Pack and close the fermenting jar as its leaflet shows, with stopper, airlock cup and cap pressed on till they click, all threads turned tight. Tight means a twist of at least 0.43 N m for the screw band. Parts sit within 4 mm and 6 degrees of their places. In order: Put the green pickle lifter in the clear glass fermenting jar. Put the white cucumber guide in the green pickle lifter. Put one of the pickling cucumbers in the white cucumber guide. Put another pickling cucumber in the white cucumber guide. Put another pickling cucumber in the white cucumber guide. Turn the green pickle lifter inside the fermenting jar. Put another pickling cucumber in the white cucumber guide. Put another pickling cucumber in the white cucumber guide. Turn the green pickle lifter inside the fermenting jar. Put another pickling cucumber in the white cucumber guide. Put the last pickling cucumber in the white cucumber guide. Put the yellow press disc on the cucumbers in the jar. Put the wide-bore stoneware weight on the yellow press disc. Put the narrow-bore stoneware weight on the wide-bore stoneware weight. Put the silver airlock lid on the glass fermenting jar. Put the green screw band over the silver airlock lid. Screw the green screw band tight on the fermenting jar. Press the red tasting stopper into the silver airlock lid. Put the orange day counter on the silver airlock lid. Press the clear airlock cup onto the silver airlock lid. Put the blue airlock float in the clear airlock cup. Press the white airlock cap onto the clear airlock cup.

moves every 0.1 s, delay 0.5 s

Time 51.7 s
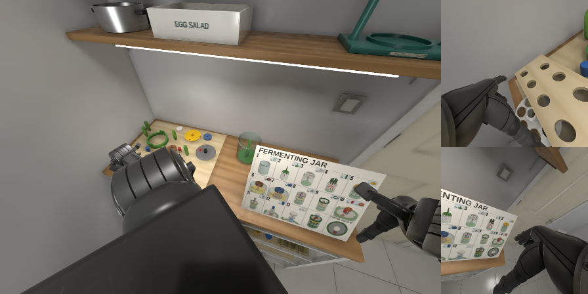C548 R578582272500600500584500554080t513490603i518589604m503590605r489590602l476588586e592505199 L385654351502599510598500478081t527526596i523379581m504466553r491468550l482469546e468626300 E557548

L454524483500500500500
L459528483
L469530487
L483527492
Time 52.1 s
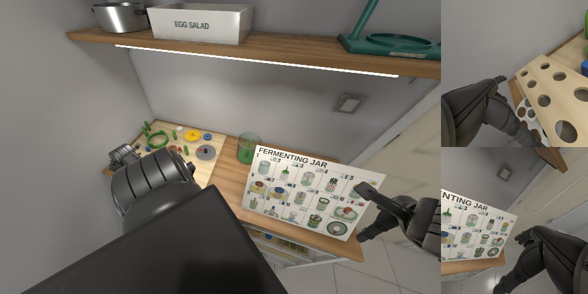C548 R578582272500600500584500554080t513490603i518589604m503590605r489590602l476588586e592505199 L384655351502599510598500478081t527526596i523379581m504466553r491468550l482469546e467626300 E557548

L492521495
L497513496
L498507494
L499503493
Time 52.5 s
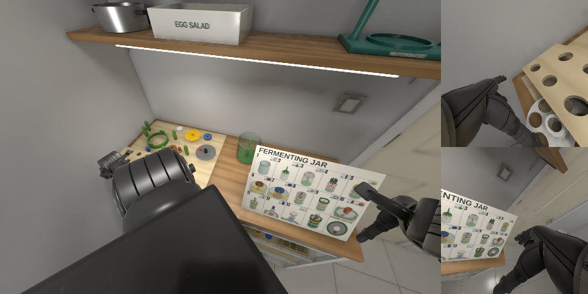C548 R578582272500600500584500554080t513490603i518589604m503590605r489590602l476588586e593505199 L372662347503600510598499478081t527526596i523379581m504466553r491468550l482469546e458625298 E557548

L499501493
L499500494
L499499495
L499499496
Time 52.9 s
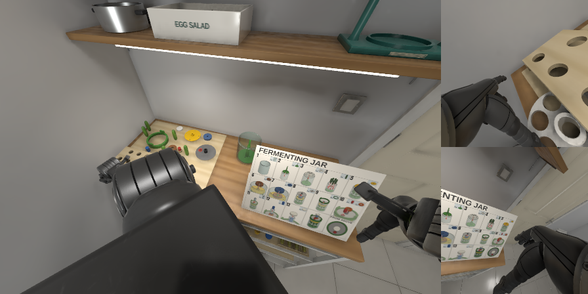C548 R578582272500600500584500554080t513490603i518589604m503590605r489590602l476588586e592505199 L369669345502600510598500478081t527526596i523379581m504466553r491468550l482469546e455624297 E557548

hold
L500499499
L501496501
L502488502
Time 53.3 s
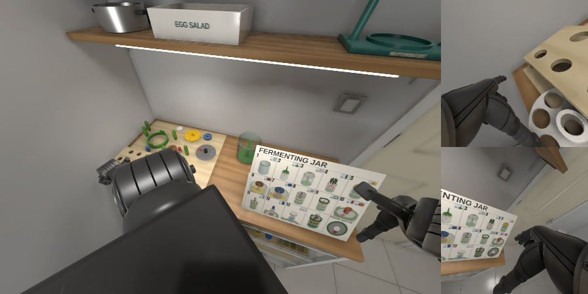C548 R578582272500600500584500554080t513490603i518589604m503590605r489590602l476588586e592505199 L368670343502600510598500478081t527526596i523379581m504466553r491468550l482469546e455625296 E557548

L505479504
L516473508498500500500
L528471513497499501500
L538472517496499501500
L542474519496499501500
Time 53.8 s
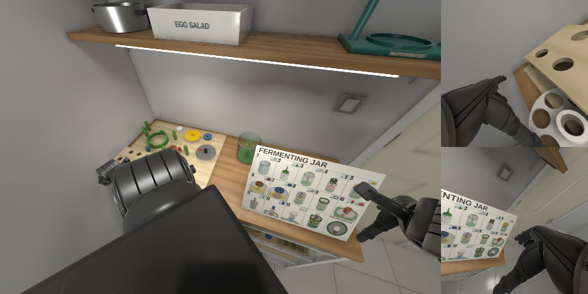C548 R578582272500600500584500554080t513490603i518589604m503590605r489590602l476588586e592505199 L368669343502600510598500478081t527526596i523379581m504466553r491468550l482469546e455625296 E557548

L538478517496499500500
L530483514496500500500
L519489508
hold
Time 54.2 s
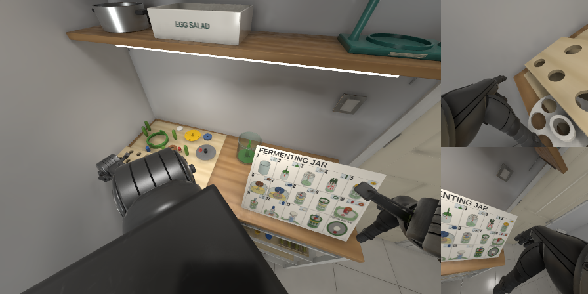C548 R579582272500600500584500554080t513490603i518589604m503590605r489590602l476588586e593505199 L374662346501600508598500479081t527526596i523379581m504466553r491468550l482469546e460626298 E557548

hold
hold
L501499499
hold
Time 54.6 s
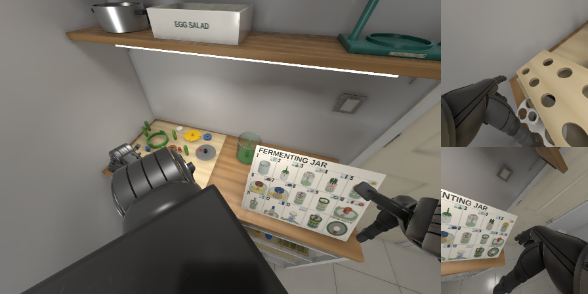C548 R578582272500600500584500554080t513490603i518589604m503590605r489590602l476588586e592505199 L384655351501600504598500479081t527526596i523379581m504466553r491468550l482469546e467626301 E557548

Lt491487507i499513512m500501516r500499504l500499504
Lt486484508i497532523m500477546
Lt487486507m501448550
Li498521512
Li499507504r500499501
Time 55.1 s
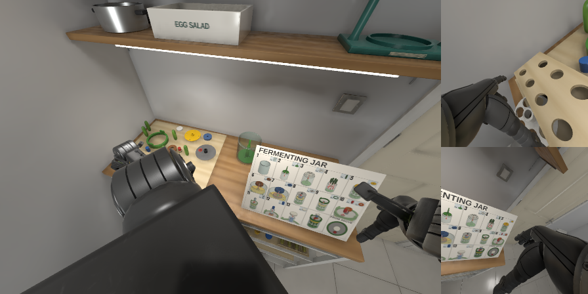C548 R578582272500600500584500554080t513490603i518589604m503590605r489590602l476588586e592505199 L386654352501600503598500479081t527526596i523379581m504466553r491468550l482469546e467626301 E557548

Lm500484500
Lr500499501
Lr500500501
Lr500500501
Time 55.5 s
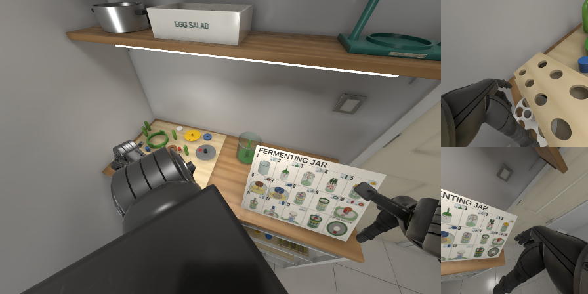C548 R578582272500600500584500554080t513490603i518589604m503590605r489590602l476588586e592505199 L386654352501600503598500479077t514512603i520407603m505438603r491467553l482468549e467626301 E557548

L499500499t500493501i500503500m500502499
L500508500t500487501i500508500m500508499
L501516501500501500500t500484501i501511500m500511500
L501523501t500487500m500512500
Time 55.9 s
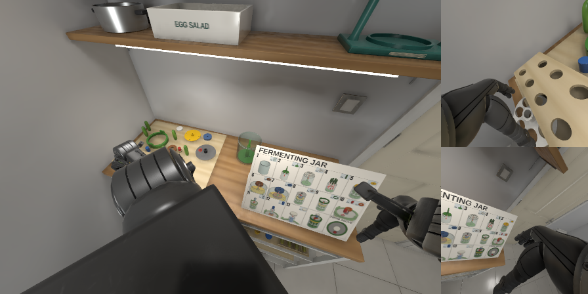C548 R578582272500600500584500554080t513490603i518589604m503590605r489590602l476588586e592505199 L386654352501600503598500479081t513510603i519412605m505412606r491467554l482468550e467626301 E557548

L501524501t500488500i501509499m500513500
L500521500t500486500i500512500m500512500
L500517499t500484500i500513500m500512500
L500510499t500487500i500513500m500512500
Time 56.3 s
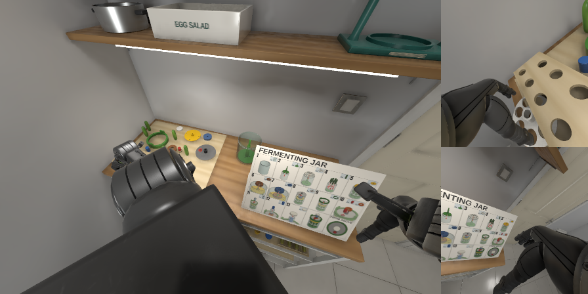C548 R578582272500600500584500554080t513490603i518589604m503590605r489590602l476588586e592505199 L386655352501600503598500479072t513502604i519419606m505416605r491467555l482468550e467626301 E557548

Lt500490500i500512500m500512500
Lt500498500i500511500m500512500
Lt500497500i500505500m500505500
Lt500497499i499502499m500501499
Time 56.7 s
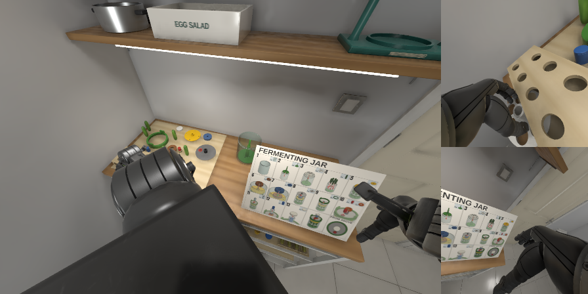C548 R578582272500600500584500554080t513490603i518589604m503590605r489590602l476588586e592505199 L387663353501600502598500478042t513486605i520432605m505431605r491467555l482468550e468626300 E557548

Lt501486496i499503498m500502498r500499499l501499499
Lt502479493i498508498m500507497r500500497l501499498
Lt503478492i498511497m500509496
Li498512497m500511496r500500498l501500498
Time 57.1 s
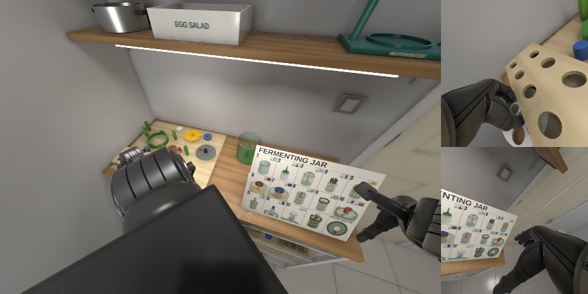C548 R578582272500600500584500554080t513490603i518589604m503590605r489590602l476588586e592505199 L387664353501600502598500478021t512478605i521444606m505444606r491467555l482468550e468626300 E557548

Li498513496r500500498l500500498
Lr500500498
Lt502480492r500500498l500500498
hold
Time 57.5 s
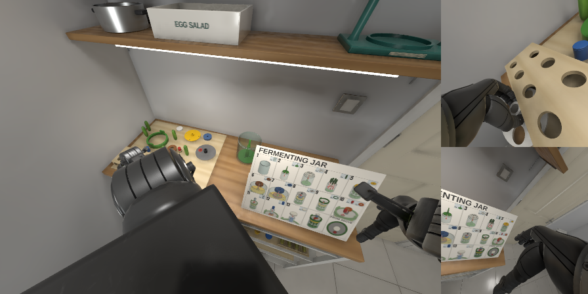C548 R578582272500600500584500554080t513490603i518589604m503590605r489590602l476588586e592505199 L387665353501600502598500478019t513474604i520443605m505443605r492466553l482467548e468626300 E557548

Lr500500498l500499498
hold
hold
Li499512497r500499498l500499499
hold
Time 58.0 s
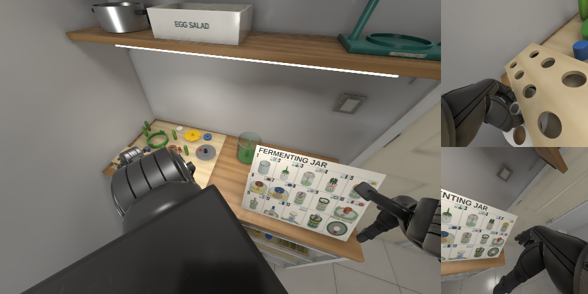C548 R578582272500600500584500554080t513490603i518589604m503590605r489590602l476588586e592505199 L387665353501600502598500478018t513475604i520444605m505444605r492467550l482466545e468626300 E557548

hold
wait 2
Lt501480492r500499500l500500499
hold
hold
